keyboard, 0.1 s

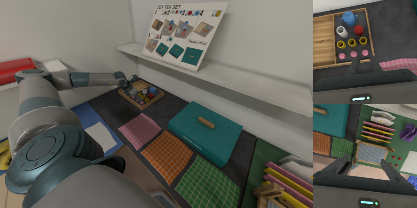R 474 233 -2, 0 100 0, 79 0 -62, 128. L -138 538 649, 31 89 33, 73 0 -69, 35. Base. Head 38 42. Camera 1380, 0 67 74, 100 0 0

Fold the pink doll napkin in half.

R> d1 f1 w1 L> d1 B -7 2 0.2
